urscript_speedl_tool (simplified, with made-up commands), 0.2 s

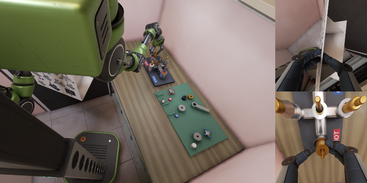R 203 707 865, -1 100 0, -93 -1 -36, 24, tips 0 -20 143, 12 18 145, -12 23 146. L -517 599 605, -29 96 -2, 37 13 92, 0, tips 0 7 144, 12 -6 146, -12 -7 146. Base. Camera 1671, 7 82 56, 100 -8 0

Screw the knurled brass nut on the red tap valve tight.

right: speedl(in_tool([0.000, 0.000, 0.000, 0.00, 0.00, 0.00]), a=5)
right: rq_move(236)
right: set_thumb([0.000, 0.000, 0.000])
right: set_index([0.000, 0.000, 0.000])
right: set_middle([0.000, 0.000, 0.000])
left: speedl(in_tool([0.000, 0.000, 0.000, 0.00, 0.00, 0.00]), a=5)
left: rq_move(255)
left: set_thumb([0.000, 0.000, 0.000])
left: set_index([0.000, 0.000, 0.000])
left: set_middle([0.000, 0.000, 0.000])
set_base([0.000, 0.000, 0.00])
